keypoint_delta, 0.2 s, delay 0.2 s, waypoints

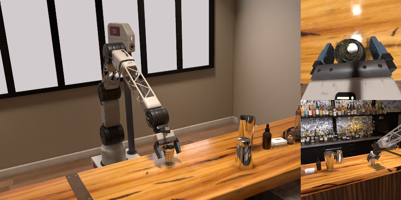R 58 661 1391, 26 82 -51, -90 0 -44, 94. Camera 719, -1 27 96, 100 5 0

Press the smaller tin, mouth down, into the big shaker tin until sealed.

R499446525500501501500501501
